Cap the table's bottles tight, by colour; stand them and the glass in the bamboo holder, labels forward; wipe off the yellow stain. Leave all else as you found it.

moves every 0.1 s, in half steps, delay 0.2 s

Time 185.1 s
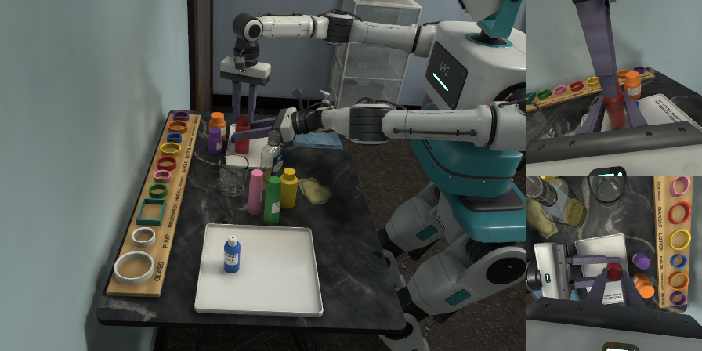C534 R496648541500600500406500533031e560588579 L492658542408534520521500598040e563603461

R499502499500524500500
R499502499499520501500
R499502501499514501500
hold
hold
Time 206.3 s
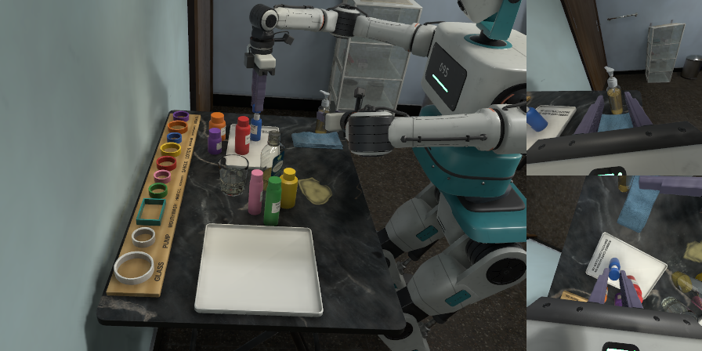C534 R506647561499600500530500404025e569588601 L562653572480535592598499521050e559599443

R500518500e503506503
R501512501
hold
hold
R500504500
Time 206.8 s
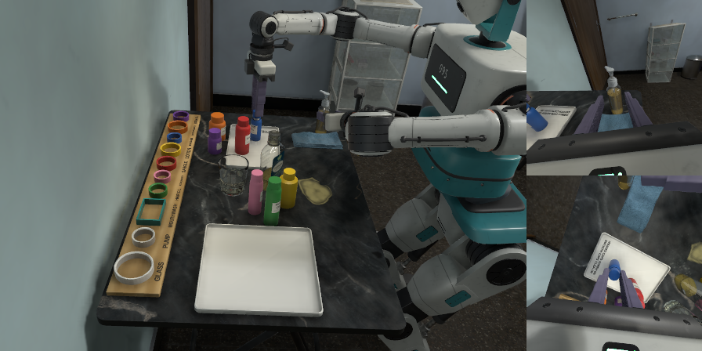C534 R506651561500600500530500405025e570590601 L562653572480535592598499521050e559599443

R500510500
R500516500
R500520500
R500526500
R500534500
R500538500
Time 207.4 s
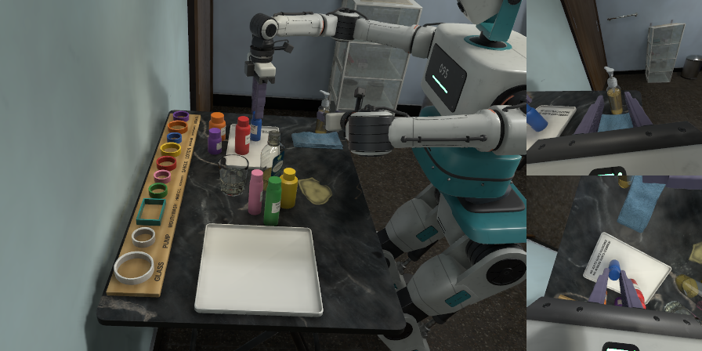C534 R506652561499600500530500404025e570591601 L563653572480535592598499521050e559599443

R500542500 L496502501500500500500
R501542501
hold
R501538501
hold
